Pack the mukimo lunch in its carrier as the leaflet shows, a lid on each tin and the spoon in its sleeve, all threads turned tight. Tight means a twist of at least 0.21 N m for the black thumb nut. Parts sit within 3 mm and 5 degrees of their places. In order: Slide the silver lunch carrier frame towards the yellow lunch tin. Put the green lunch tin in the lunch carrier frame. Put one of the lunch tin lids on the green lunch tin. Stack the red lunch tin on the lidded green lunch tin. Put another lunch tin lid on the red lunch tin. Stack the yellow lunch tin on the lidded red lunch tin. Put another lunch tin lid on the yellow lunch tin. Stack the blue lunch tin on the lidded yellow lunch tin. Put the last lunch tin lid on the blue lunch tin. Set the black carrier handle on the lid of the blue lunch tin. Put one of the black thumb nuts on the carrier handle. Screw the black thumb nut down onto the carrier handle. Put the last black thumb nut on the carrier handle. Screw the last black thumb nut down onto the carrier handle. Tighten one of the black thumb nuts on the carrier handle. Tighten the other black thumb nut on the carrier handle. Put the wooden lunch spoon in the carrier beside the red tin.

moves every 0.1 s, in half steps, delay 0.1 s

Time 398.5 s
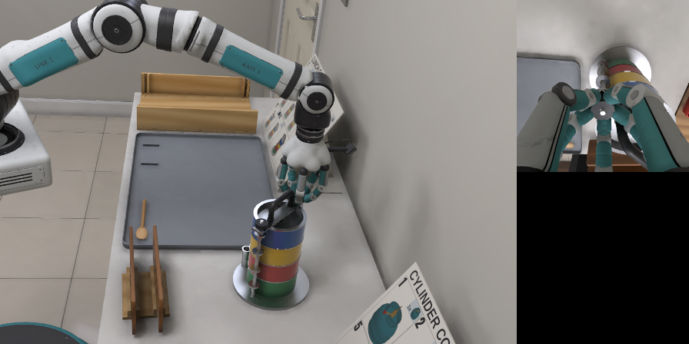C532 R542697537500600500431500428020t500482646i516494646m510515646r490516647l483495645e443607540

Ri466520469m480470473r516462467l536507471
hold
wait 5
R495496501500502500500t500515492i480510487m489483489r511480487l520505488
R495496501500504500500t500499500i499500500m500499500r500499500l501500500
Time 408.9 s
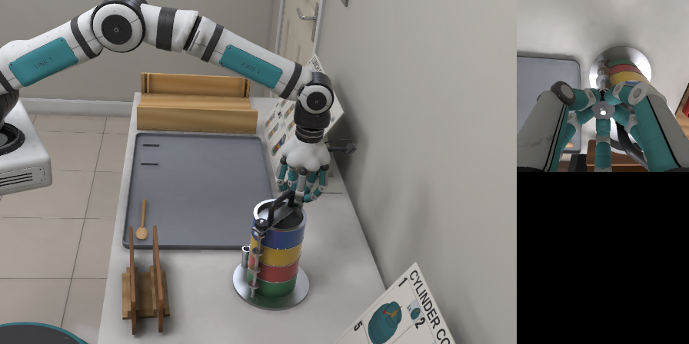C532 R542697537500600500431500428020t500482646i517494645m510516646r490515645l484493645e443607540

Rm501500500r500501500l499501500
R497496501498500499500t500500499i500500499l500500499
Rt500500499i500500499m500500499r500500499l500500499
R497496501500502500500t500498499i502500499m501502499r499502499l499499499
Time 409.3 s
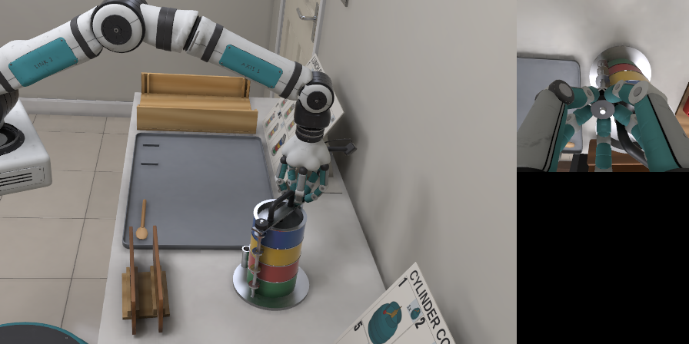C532 R542697537500600500430500428025t500479647i518492646m512517647r489517646l481494646e443607540

Rt500495500i505499500m503504500r496504500l495498500
R498498499500496500500i506500500m504504500l494498500
R497498501500482500500i504500501m503503501l496499501
R496498500500470500500
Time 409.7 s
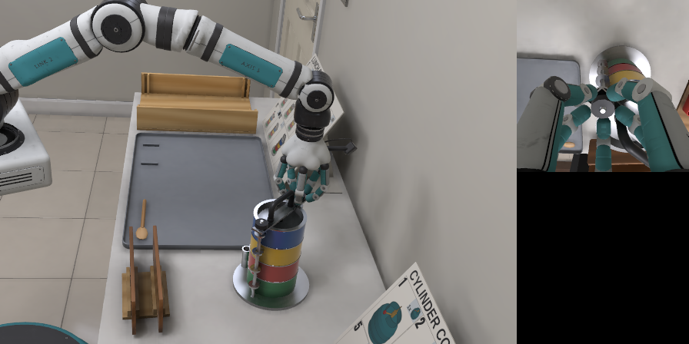C532 R542696537500600500430500428033t500475646i522492645m514520646r486520646l478492646e443607540

R496498500500464500500i501500501r499500501
R498498499500466500500
R498498499500480500500
R497498501
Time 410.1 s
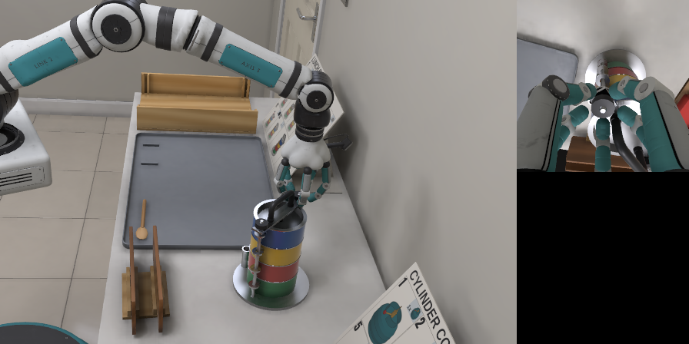C532 R542696537500600500449500414036t500474646i525492646m516521647r485521647l476492647e443607540

hold
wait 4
R497500501
hold
hold
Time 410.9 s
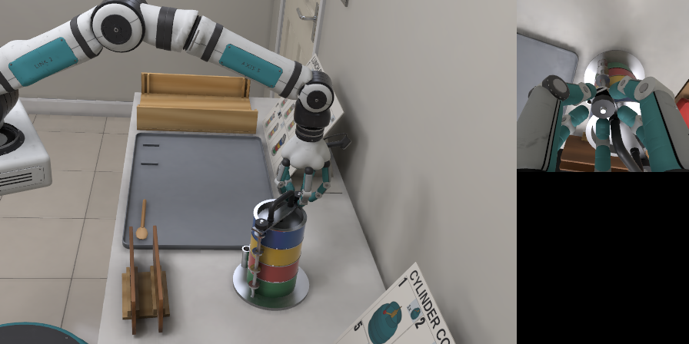C532 R541697537500600500452500412036t500474646i525492647m516521647r485521647l476492647e443607540

hold
R498498499500498500500t500503500i497501500m498497500r502497500l503502500
Rt500504500i496502500m497496500r503496500l505502500
Rt500504500i495502500m497495500r503496500
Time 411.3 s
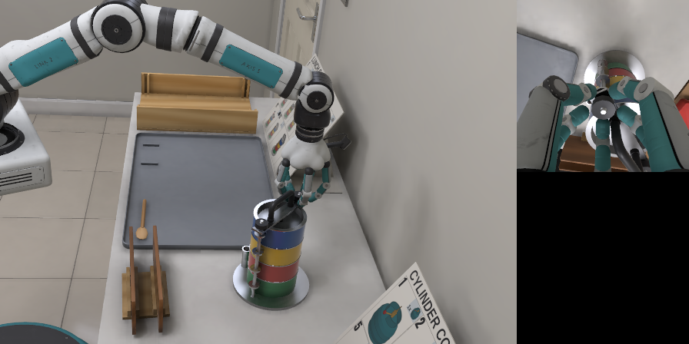C532 R542697537500600500453500412034t500475646i524492647m515520647r486520647l477492647e443607540

R497496501t500504500i495502500m497495500r503495500l505502500
Rt500504500i495502500m497495500r503495500l505502500
R497498501501502498500t500504501i495502500m499499500r504495500l501500500
R497498501501514498500t500502500i500500499r501499499
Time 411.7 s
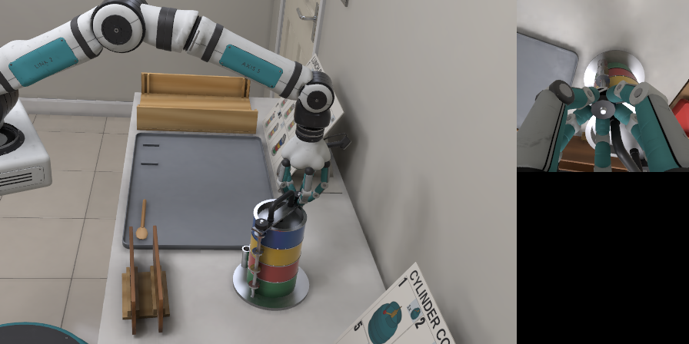C532 R542697537500600500452500412024t500480647i519494647m512516648r488516648l481494648e443607540

R497498501500530500500t500510494i484505490m489486490r510486490l517505490
R497500501500536500500t500520487i470510479m480474478r518474478l531510479
R498498499500534500500t500527481i462513469m474467467r522467468l538512469
R498496499500522500500i464513470m473469468l536511471
